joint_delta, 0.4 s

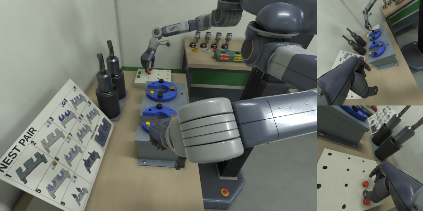R joints 74 68 -99 74 107 -58 -71, 473 -339 73, 0 0 -100, 50 87 0, 28, tips 15 17 124, 15 76 125, 6 44 74, -10 40 66, -22 39 59. L joints 96 95 -88 76 131 -93 -88, 344 477 291, 0 0 -100, -34 94 0, 34, tips 15 -13 124, 15 -80 125, 6 -44 74, -10 -40 66, -21 -39 59. Torso joints 618. Base. Camera 379 738 656, 1 -77 -64, -100 -5 3

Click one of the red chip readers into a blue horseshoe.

R491482499479493506486490t500507500i500492500m500500500r500500500l500500500 L500500500500500500500499t500500500i500500500m500500499r500500499l500500499 B500500500
